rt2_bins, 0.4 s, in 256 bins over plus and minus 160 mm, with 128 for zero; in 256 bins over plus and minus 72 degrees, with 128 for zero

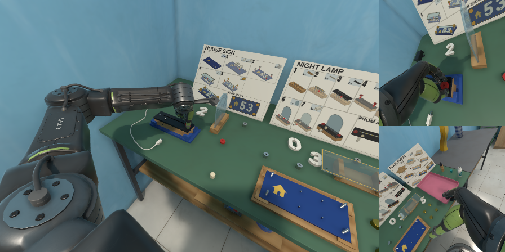R 323 -363 1107, 55 52 -65, 47 -84 -27, 96, tips 15 -12 123, 21 106 124, 4 106 125, -13 107 122, -28 104 102. L 501 393 848, -1 0 -100, -79 -62 0, 16, tips 15 -29 124, 24 -60 125, 6 -59 125, -10 -40 65, -21 -39 58. Base. Head 39 41. Camera 86 53 1305, 59 47 -66, 63 -78 0

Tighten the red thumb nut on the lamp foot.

0 128 128 128 128 128 128 0 128 128 128 128 128 128 128 128 128 128 128 128 128 128 128 128 127 128 128 128 69 255 128 129 128 128 128 128 128 128 128 128 128 126 128 127 127 128 128 128 128 128
